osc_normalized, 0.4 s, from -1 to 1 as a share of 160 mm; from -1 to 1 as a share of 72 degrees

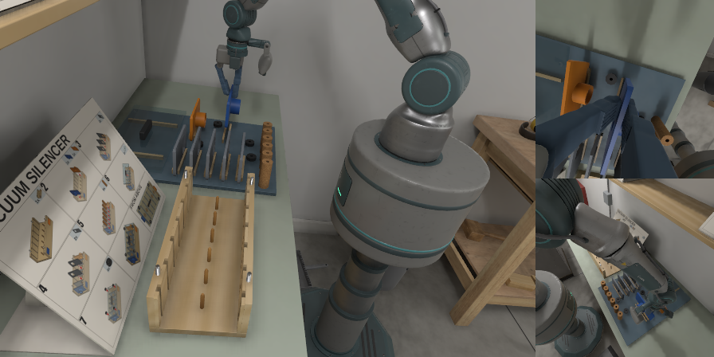R 542 -275 150, 0 0 -100, -99 -11 0, 8. Base. Camera 353 820 621, 2 -81 -58, -98 -12 14

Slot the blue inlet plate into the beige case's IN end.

[-0.101, 0.438, 0.310, 0.002, 0.002, -0.114, 0.99, 0.000, 0.000, 0.000]
